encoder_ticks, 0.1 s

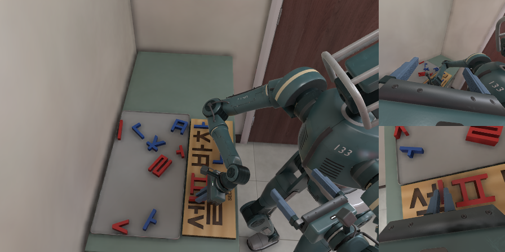R joints 52 32 -79 116 -158 104 102, 445 -143 855, 51 -27 -81, -47 -89 0, 11. L joints 49 37 0 122 -61 75 -13, 347 124 1291, 5 -100 -7, -100 -5 0, 110. Torso joints 401. Base. Camera 744 367 1946, -29 -58 -76, -91 42 2
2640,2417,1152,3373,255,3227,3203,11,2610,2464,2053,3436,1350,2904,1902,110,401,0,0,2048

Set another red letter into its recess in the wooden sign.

2642,2417,1145,3370,252,3224,3211,0,2609,2464,2054,3436,1350,2904,1902,110,401,0,0,2048
